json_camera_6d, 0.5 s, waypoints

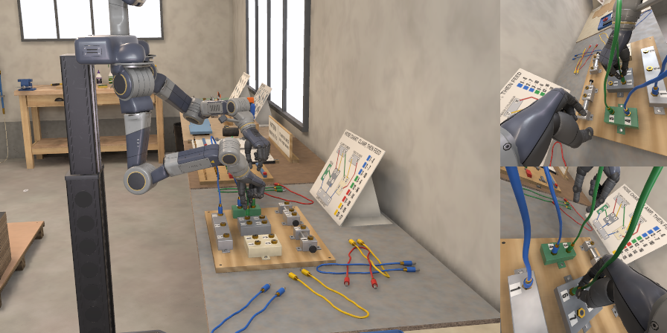R -9 127 1834, -5 96 29, 66 -19 73, 0, tips 15 37 125, 16 55 126, 7 44 69, -10 40 61, -21 40 55. L 16 0 1995, -4 98 19, -70 -16 70, 14, tips 15 -26 124, 15 -67 125, 6 -43 74, -10 -40 66, -22 -39 59. Base. Camera 1524, -1 -97 -25
{"right": {"position": [-0.009, 0.127, 1.834], "rotation": [-0.748, -0.224, 0.625, 0.663, -0.187, 0.725], "gripper": 0.000, "thumb": [0.015, 0.037, 0.125], "index": [0.016, 0.055, 0.126], "middle": [0.007, 0.044, 0.069], "ring": [-0.010, 0.040, 0.061], "little": [-0.021, 0.040, 0.055]}, "left": {"position": [0.016, 0.000, 1.995], "rotation": [-0.715, 0.106, -0.691, -0.698, -0.163, 0.697], "gripper": 0.014, "thumb": [0.015, -0.026, 0.124], "index": [0.015, -0.067, 0.125], "middle": [0.006, -0.043, 0.074], "ring": [-0.010, -0.040, 0.066], "little": [-0.022, -0.039, 0.059]}, "base": [0.000, 0.000, 0.000]}

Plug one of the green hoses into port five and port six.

{"right": {"position": [-0.010, 0.151, 1.838], "rotation": [-0.747, -0.228, 0.625, 0.663, -0.181, 0.726], "gripper": 0.000, "thumb": [0.016, 0.046, 0.122], "index": [0.018, 0.045, 0.123], "middle": [0.007, 0.045, 0.064], "ring": [-0.010, 0.041, 0.057], "little": [-0.021, 0.041, 0.051]}, "left": {"position": [0.016, 0.000, 1.995], "rotation": [-0.721, 0.105, -0.685, -0.691, -0.167, 0.703], "gripper": 0.014, "thumb": [0.015, -0.026, 0.124], "index": [0.015, -0.068, 0.125], "middle": [0.006, -0.043, 0.074], "ring": [-0.010, -0.040, 0.066], "little": [-0.021, -0.040, 0.059]}, "base": [0.000, 0.000, 0.000]}
